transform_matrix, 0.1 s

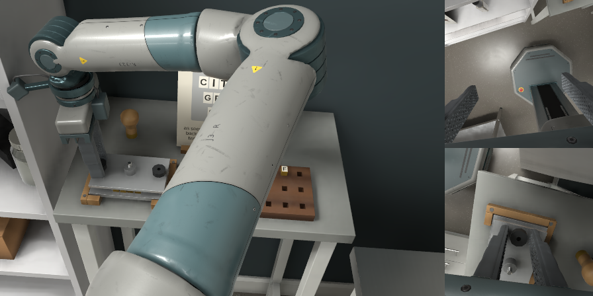R 543 -29 953, 2 -8 -100, 97 24 0, 32. L 331 162 1233, 0 0 -100, 0 -100 0, 128. Camera 6 -332 1611, 69 9 -72, 19 -98 6
right matrix: -0.236 0.972 0.015 0.543 0.969 0.236 -0.077 -0.029 -0.078 -0.003 -0.997 0.953; gripper: 0.032
left matrix: 1.000 0.000 -0.002 0.331 0.000 -1.000 0.000 0.162 -0.002 0.000 -1.000 1.233; gripper: 0.128

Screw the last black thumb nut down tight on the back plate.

right matrix: -0.584 0.811 0.047 0.543 0.808 0.585 -0.062 -0.029 -0.078 0.002 -0.997 0.954
left matrix: 1.000 0.002 -0.002 0.331 0.002 -1.000 0.000 0.162 -0.002 0.000 -1.000 1.233
